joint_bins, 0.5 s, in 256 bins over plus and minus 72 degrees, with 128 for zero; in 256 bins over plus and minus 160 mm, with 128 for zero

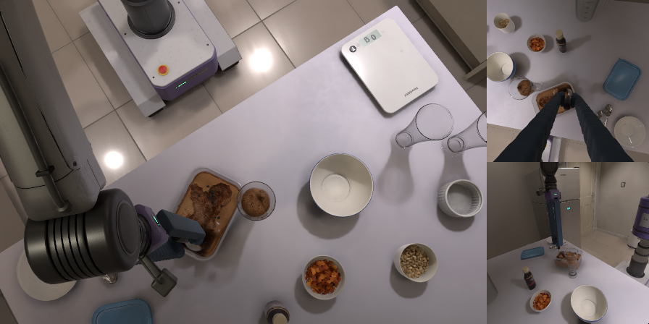R joints 19 57 69 6 51 -25, 889 -270 169, 7 6 -100, 4 -100 -5, 20. Torso joints 270. Camera 945 -158 985, -15 9 -98, 55 84 0

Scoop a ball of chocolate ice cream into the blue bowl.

145 144 100 157 158 116 0 128
